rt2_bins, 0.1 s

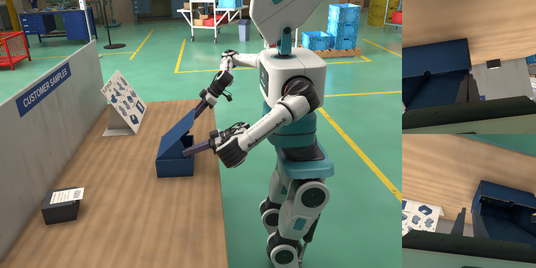R 464 -182 156, 67 1 -74, -7 100 -5, 20. L 479 70 114, 95 -1 -32, 1 100 0, 2. Base. Camera 372 1375 820, 3 -90 -43, -100 0 -6

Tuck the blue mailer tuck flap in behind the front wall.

0 129 123 138 117 132 147 215 128 128 128 128 128 128 255 128 128 128
